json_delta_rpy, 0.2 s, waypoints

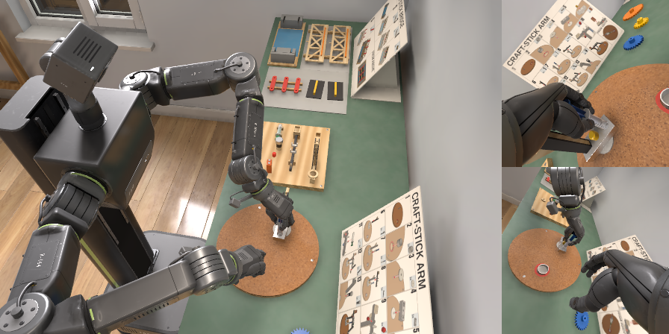R 478 -241 197, 0 0 -100, 56 83 0, 47, tips 13 10 104, 20 69 106, 5 69 105, -9 34 55, -18 33 50. L 525 -33 74, 6 1 -100, -94 33 -6, 6, tips 12 -29 103, 21 -47 105, 5 -48 105, -9 -36 47, -18 -35 43. Base. Camera 604 -599 1014, -16 62 -77, 98 20 -5

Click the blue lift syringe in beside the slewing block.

{"right": {"position": {"x": 1.1, "y": 0.0, "z": -0.1}, "rotation": {"roll": -0.1, "pitch": 0.0, "yaw": 0.0}, "thumb": {"thumb_x": -0.1, "thumb_y": 0.1, "thumb_z": 0.0}, "index": {"index_x": 0.0, "index_y": 0.2, "index_z": 0.0}, "ring": {"ring_x": -0.1, "ring_y": 0.1, "ring_z": -0.4}, "little": {"little_x": 0.2, "little_y": 0.0, "little_z": 0.0}}, "left": {"position": {"x": 0.6, "y": 1.1, "z": 0.9}, "rotation": {"roll": 0.1, "pitch": 0.3, "yaw": 0.0}, "grip": 0.00, "thumb": {"thumb_x": 5.7, "thumb_y": -34.0, "thumb_z": -19.3}, "index": {"index_x": -5.2, "index_y": 17.8, "index_z": -9.4}, "middle": {"middle_x": -0.7, "middle_y": 20.2, "middle_z": -11.7}, "ring": {"ring_x": -0.2, "ring_y": -0.2, "ring_z": -0.3}, "little": {"little_x": 0.4, "little_y": 0.5, "little_z": 0.0}}, "base": {"forward": 0.0, "left": -0.1, "turn_left": 0.0}}
